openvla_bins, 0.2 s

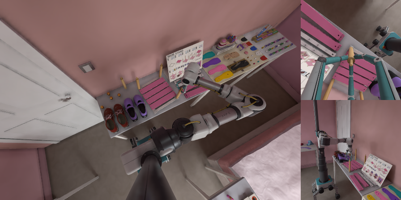R 272 -93 1038, 0 36 93, -85 50 -19, 21, tips 0 -16 199, 16 8 199, -14 9 199. Base. Camera 1143, -1 -36 -93

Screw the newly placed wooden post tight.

128 128 128 128 158 205 10 128 128 128 128 128 128 128 128 128 128 128 128
